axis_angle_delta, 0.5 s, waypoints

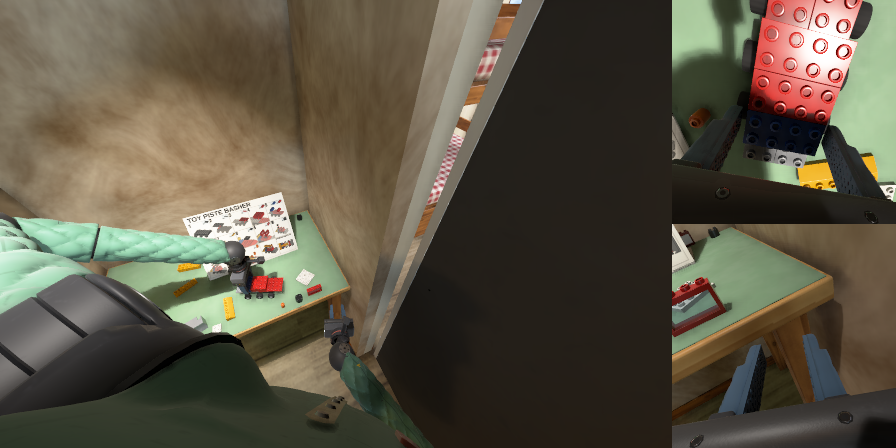R 504 210 -7, 82 47 -33, 48 -88 -5, 35. L 419 587 58, 0 0 -100, -89 -46 0, 73. Base. Head 25 45. Camera 130 42 912, 64 30 -71, 42 -91 0

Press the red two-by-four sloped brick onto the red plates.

right position: 0.0 0.0 0.0; rotation: -0.23 0.97 0.00 0.3
left position: -2.5 5.4 7.0; rotation: 0.00 -0.13 0.99 8.8
base: 0.0 0.0 0.0
head: -0.1 0.0
